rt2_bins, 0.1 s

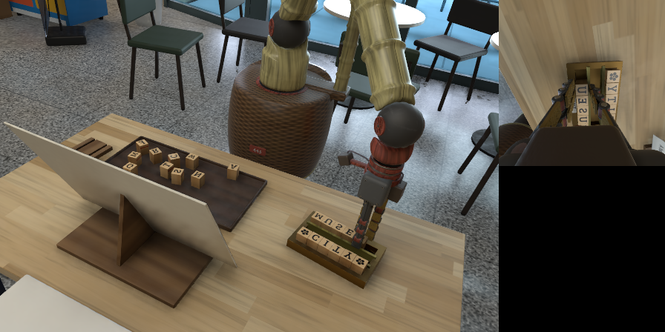R 582 410 52, 0 0 -100, 98 -19 0, 30. Base. Camera 1265 405 668, -75 -30 -59, -42 90 7

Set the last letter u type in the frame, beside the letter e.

0 128 128 128 128 128 128 178 128 128 128
